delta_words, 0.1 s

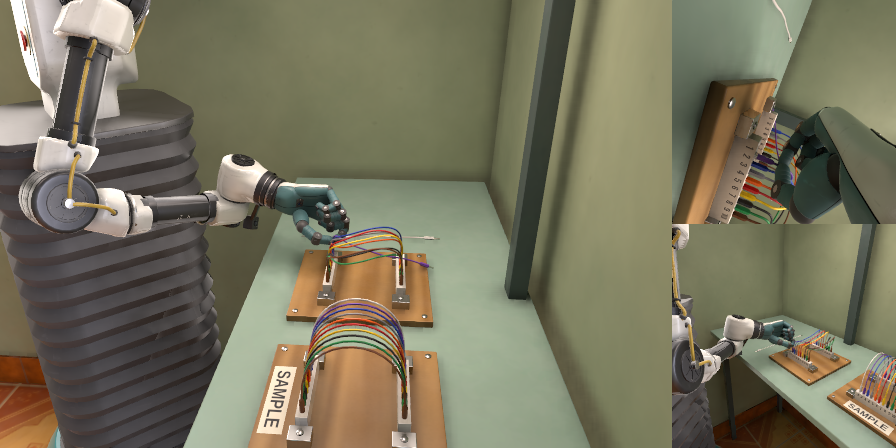R -5 454 864, 46 36 -81, 87 0 49, 0, tips 18 39 108, 19 52 109, 7 43 74, -10 40 66, -21 39 60. Base. Camera 513, 0 44 90, 100 1 0

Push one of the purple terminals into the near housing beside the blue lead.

R right 1 down 4 near 1t502516489i503485489m500500497r500500497l500500497 B500500500
